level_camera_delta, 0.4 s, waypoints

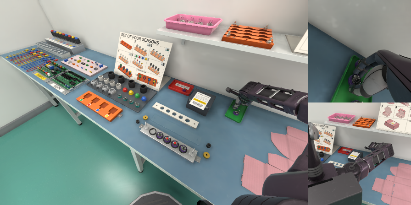R 469 499 452, 0 100 0, 74 0 67, 22, tips 13 20 105, 20 54 106, 5 57 106, -9 34 55, -18 33 50. Base. Head -12 46. Camera 519, 0 72 69, 100 0 0

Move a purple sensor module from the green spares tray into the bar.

R500493501499499500483t501512497i499496498m500496498r500500497l501500497 B499501500
